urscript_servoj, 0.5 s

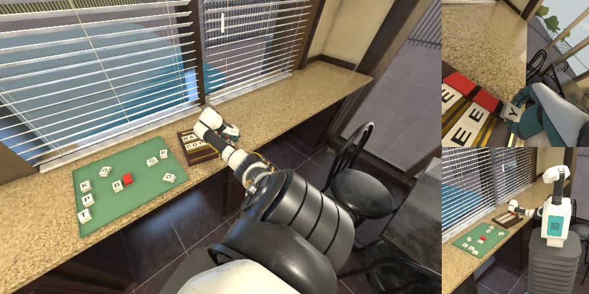R joints 20 39 65 0 -101 103, 359 -633 50, -1 0 -100, -54 -84 0, 29, tips 14 25 124, 23 69 125, 6 69 125, -10 43 56, -22 42 51. Torso joints 442. Base. Head -56 46. Camera 36 -73 676, 39 -57 -72, -83 -56 0
servoj([0.3568, 0.6734, 1.1374, -0.0068, -1.7624, 1.8045])
rq_move(178)
set_thumb([0.014, 0.025, 0.124])
set_index([0.023, 0.069, 0.125])
set_middle([0.006, 0.069, 0.125])
set_ring([-0.010, 0.043, 0.056])
set_little([-0.022, 0.042, 0.051])
set_torso([0.442])
set_base([0.000, 0.000, 0.0000])
set_head([-0.9776, 0.8004])

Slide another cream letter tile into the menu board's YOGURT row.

servoj([0.3557, 0.6660, 1.1239, -0.0190, -1.7440, 1.8056])
rq_move(217)
set_thumb([0.015, 0.042, 0.120])
set_index([0.022, 0.060, 0.123])
set_middle([0.005, 0.061, 0.122])
set_ring([-0.011, 0.042, 0.056])
set_little([-0.021, 0.042, 0.051])
set_head([-0.9751, 0.7997])
